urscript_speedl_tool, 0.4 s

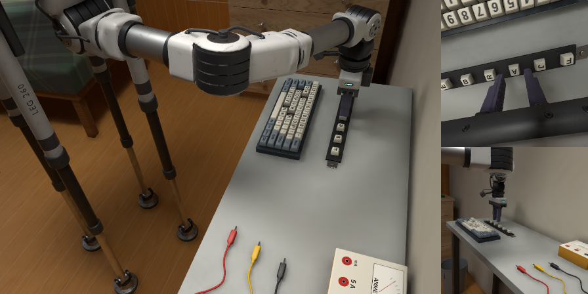R 262 612 752, 0 100 0, 35 0 94, 31. Base. Camera 662, -6 69 72, 100 9 0

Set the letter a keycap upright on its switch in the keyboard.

speedl(in_tool([0.003, 0.000, 0.048, 0.00, 0.00, 0.02]), a=5)
rq_move(184)
set_base([0.000, 0.000, 0.000])
